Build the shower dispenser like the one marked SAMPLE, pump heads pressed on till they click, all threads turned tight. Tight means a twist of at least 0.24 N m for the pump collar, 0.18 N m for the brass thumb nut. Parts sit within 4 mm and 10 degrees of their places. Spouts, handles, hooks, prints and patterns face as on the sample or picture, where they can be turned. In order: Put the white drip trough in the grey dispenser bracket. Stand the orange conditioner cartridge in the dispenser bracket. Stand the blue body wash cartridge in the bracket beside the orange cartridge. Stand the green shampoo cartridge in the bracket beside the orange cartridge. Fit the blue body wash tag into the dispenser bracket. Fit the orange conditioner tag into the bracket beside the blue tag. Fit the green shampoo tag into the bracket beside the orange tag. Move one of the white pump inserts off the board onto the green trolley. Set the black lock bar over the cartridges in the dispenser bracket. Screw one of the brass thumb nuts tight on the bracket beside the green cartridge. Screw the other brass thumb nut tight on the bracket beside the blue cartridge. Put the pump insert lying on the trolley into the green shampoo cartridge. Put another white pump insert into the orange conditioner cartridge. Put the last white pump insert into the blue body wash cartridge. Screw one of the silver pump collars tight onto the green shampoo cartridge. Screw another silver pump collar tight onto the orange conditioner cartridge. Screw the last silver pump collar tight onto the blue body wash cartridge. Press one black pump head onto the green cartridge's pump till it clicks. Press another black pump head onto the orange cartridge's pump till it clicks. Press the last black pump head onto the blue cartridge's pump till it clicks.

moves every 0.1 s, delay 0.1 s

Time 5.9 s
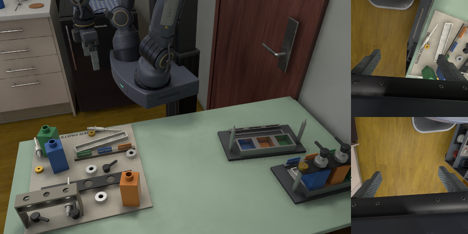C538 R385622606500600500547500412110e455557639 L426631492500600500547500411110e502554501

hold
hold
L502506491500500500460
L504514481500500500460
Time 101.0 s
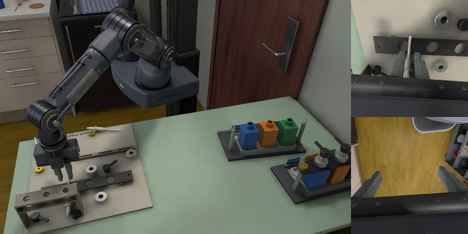C538 R385622605500600500547500412110e455557639 L420677398500600500598500522017e463587455

hold
L500506501
L500513501
L501519501
L501519501e501509494
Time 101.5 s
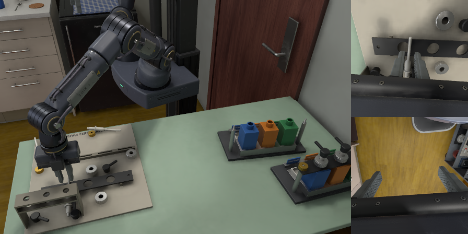C538 R385622605500600500547500412110e455557639 L420681398500600500598500522017e462589454

L501516501
L500511501
L500506501
hold
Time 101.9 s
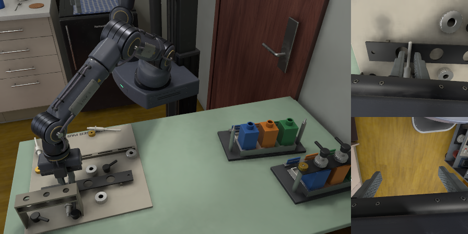C538 R385622605500600500547500412110e455557639 L420687398500600500598500522017e462591452

hold
L501498501499500500482
hold
hold
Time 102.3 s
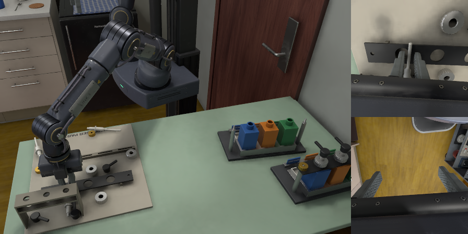C538 R385622605500600500547500412110e455557639 L420688398500600499598500522017e462591452

hold
hold
hold
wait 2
L500492501
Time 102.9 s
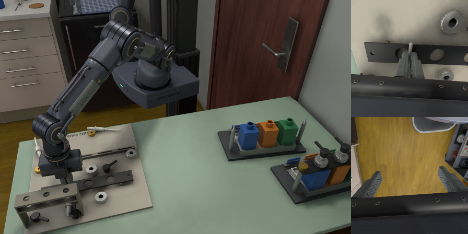C538 R385622605500600500547500412110e455557639 L420688398500600499598500522004e462591452

L499486504
L496484517
L494488530
L502486535500499500500
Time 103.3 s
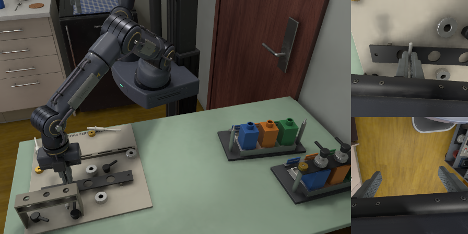C538 R385622605500600500547500412110e455557639 L418683404500600499598500522004e463585456

L514483534500497500500
L531485529498493498500
L544492523497489497500
L552499519496487496500
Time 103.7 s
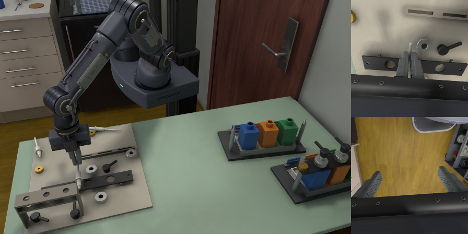C538 R385622605500600500547500412110e455557639 L429678416503600496595499531004e470573465

L552502518496487496500
L551504518496487496500
L553506518495486496500
L552507518495486497500
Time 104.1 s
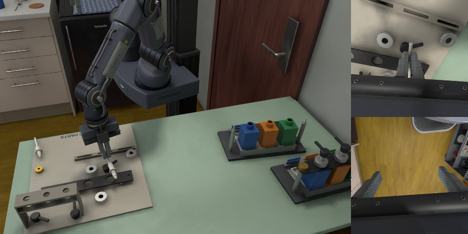C538 R385622605500600500547500412110e455557639 L451680423509599491587496549004e478565473

L552508519494487497500
L551509518494487497500e515492513
L550511518494487497500e513494509
L547514517495488497500
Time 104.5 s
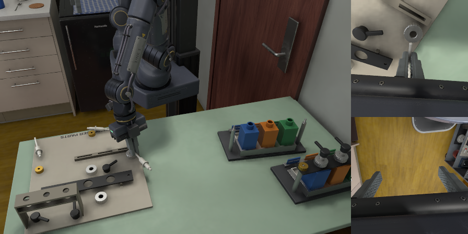C538 R385622605500600500547500412110e455557639 L470683430514598486577498563004e483562477

L542517515495489498500
L528517510497493499500
L515515506
L506509503
